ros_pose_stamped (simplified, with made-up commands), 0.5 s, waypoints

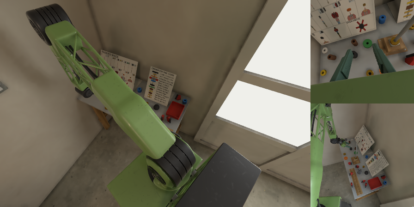R 848 -150 183, 22 -71 -67, -96 -29 0, 55. Base. Camera -7 143 1066, 43 -42 -80, -70 -71 0
pose: {position: {x: 0.8481, y: -0.1495, z: 0.1826}, orientation: {x: 0.733, y: -0.546, z: 0.327, w: 0.242}}
gripper: {position: 0.0552}
base: {forward: 0.0000, left: 0.0000, turn_left: 0.000}

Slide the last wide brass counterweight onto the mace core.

pose: {position: {x: 0.8353, y: -0.1081, z: 0.1618}, orientation: {x: 0.649, y: -0.643, z: 0.291, w: 0.284}}
